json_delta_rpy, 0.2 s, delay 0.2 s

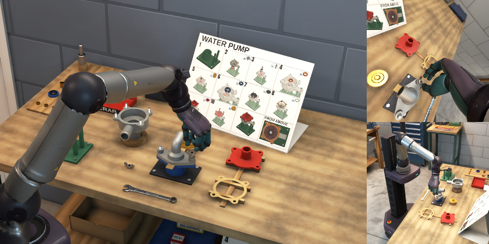R 579 -153 126, -5 18 -98, 35 -92 -19, 15, tips 15 32 124, 24 61 125, 6 62 125, -10 41 66, -21 39 60. Base. Camera -594 -1039 1187, 65 51 -56, 63 -78 2

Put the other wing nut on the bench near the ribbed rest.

{"arm": {"position": {"x": -0.1, "y": 1.3, "z": -14.3}, "rotation": {"roll": -1.4, "pitch": 0.9, "yaw": -7.8}}}
